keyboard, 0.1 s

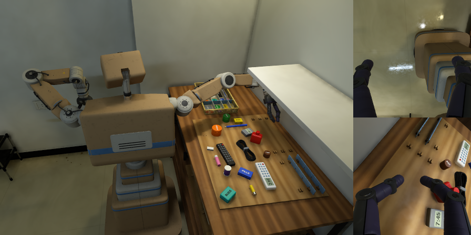R 562 769 1004, 17 67 -72, -78 -35 -51, 26, tips 0 -22 146, 0 21 146. L -547 859 1148, 0 100 -1, 98 0 18, 126, tips 0 75 146, 0 -74 147. Base. Camera 882, 1 60 80, 100 -1 0

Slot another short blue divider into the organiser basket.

R> d1 s2 L> d1 r1 s1 B -20 0 0.0
